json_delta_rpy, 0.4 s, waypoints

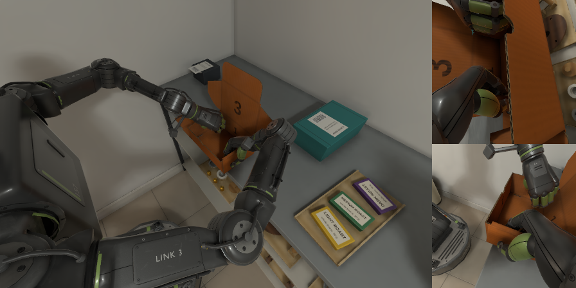R 494 -84 855, -39 -2 -92, -1 100 -2, 5, tips 16 43 122, 21 62 124, 5 63 123, -12 64 121, -27 64 109. L 556 98 839, 42 24 -87, -51 86 -1, 0, tips 14 -40 124, 20 -52 124, 3 -51 125, -13 -51 121, -28 -50 109. Base. Camera 249 -404 1428, 34 56 -75, 81 -58 -7

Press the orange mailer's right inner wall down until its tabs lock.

{"right": {"position": {"x": 1.5, "y": 3.6, "z": 6.0}, "rotation": {"roll": 0.4, "pitch": -0.1, "yaw": 0.0}, "grip": 0.00, "thumb": {"thumb_x": 3.0, "thumb_y": 24.0, "thumb_z": -12.1}, "index": {"index_x": -0.6, "index_y": -11.7, "index_z": -4.1}, "middle": {"middle_x": 0.0, "middle_y": -2.2, "middle_z": -0.9}, "ring": {"ring_x": 0.0, "ring_y": -2.0, "ring_z": 0.0}, "little": {"little_x": 0.0, "little_y": -0.7, "little_z": 0.1}}, "left": {"position": {"x": -4.9, "y": 1.7, "z": -15.2}, "rotation": {"roll": 0.3, "pitch": 1.3, "yaw": 0.1}, "thumb": {"thumb_x": 5.1, "thumb_y": -30.1, "thumb_z": -14.9}, "index": {"index_x": -0.4, "index_y": 13.0, "index_z": -5.8}, "middle": {"middle_x": 1.6, "middle_y": 8.3, "middle_z": -4.5}, "ring": {"ring_x": 0.3, "ring_y": 1.8, "ring_z": -0.8}, "little": {"little_x": 0.3, "little_y": 1.2, "little_z": -0.4}}, "base": {"forward": 0.0, "left": -0.1, "turn_left": 0.0}}
